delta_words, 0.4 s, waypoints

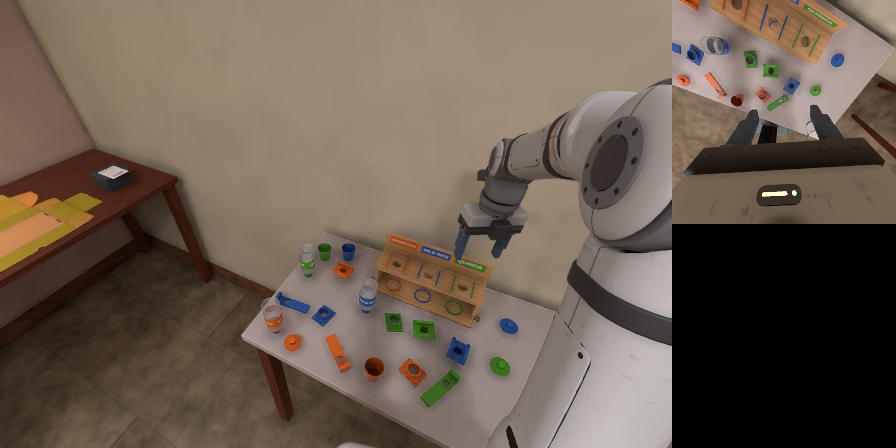R 311 481 469, 1 100 -1, 100 0 5, 74. Base. Camera 856, 0 65 76, 100 0 0

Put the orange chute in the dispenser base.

R left 104 down 66 away 89 ccw 20 close 2 B500500500
